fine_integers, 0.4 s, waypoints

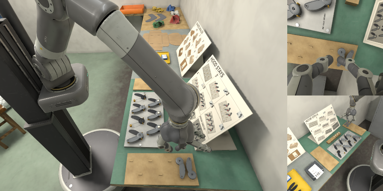R 474 -415 915, 2 1 -100, 98 -19 1, 8, tips 0 -17 176, 30 124 157, 0 15 178, -30 125 157. Base. Camera 307 -674 1485, 16 71 -68, 96 -27 -6
47374,-41480,91510,24162,20021,266,826,0,-1680,17584,3034,12435,15695,0,1476,17799,-3034,12500,15676,0,0,0

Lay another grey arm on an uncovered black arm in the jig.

49934,-46667,88542,26219,17116,176,788,0,-1692,17579,3034,12431,15704,0,1477,17801,-3034,12443,15702,2,-2,-1
